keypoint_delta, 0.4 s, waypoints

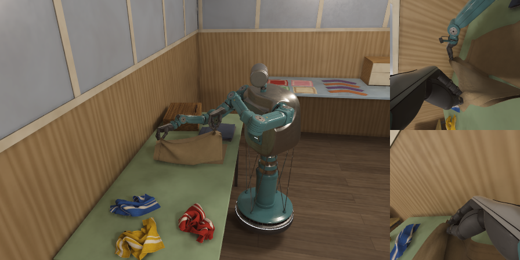R -259 867 1704, -15 42 -89, -99 0 17, 0, tips 15 36 125, 22 49 125, 5 49 124. L 95 763 1625, -15 86 -48, 95 0 -30, 0, tips 14 -36 125, 21 -49 125, 4 -51 126. Base. Camera 1040, -1 43 90, 100 3 0

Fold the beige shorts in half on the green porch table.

R500502503501500501501500501t505540479i495474485m500490494 L502504504t506459479i497525486m501514492 B500500500
